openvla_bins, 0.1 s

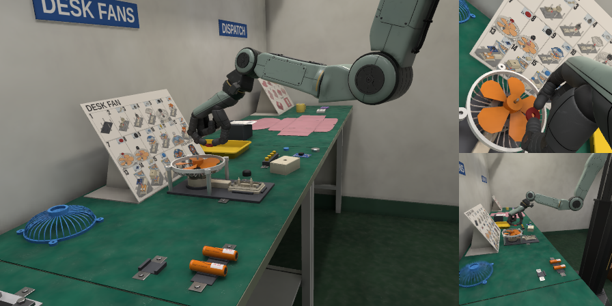R -58 -20 1033, 2 96 27, -92 -8 37, 7, tips 22 36 129, 25 72 130, 8 54 78, -13 50 69. Base. Camera 1156, -6 -97 -25

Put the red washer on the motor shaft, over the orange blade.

122 134 126 128 128 128 0 128 128 128 128 128 128 128 128 128 128 128 128 128 128 128
